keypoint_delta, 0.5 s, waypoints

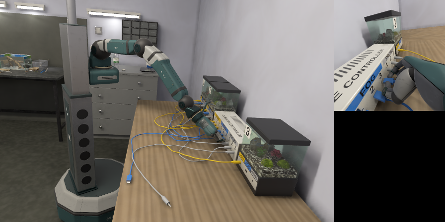R 290 457 893, 74 66 13, 11 8 -99, 4, tips 17 33 108, 18 58 111, 6 45 62. Base. Camera 491, 3 35 94, 100 -8 0

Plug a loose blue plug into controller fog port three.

R493518507524473484522470493t504524482i507471476m500500500 B500500500
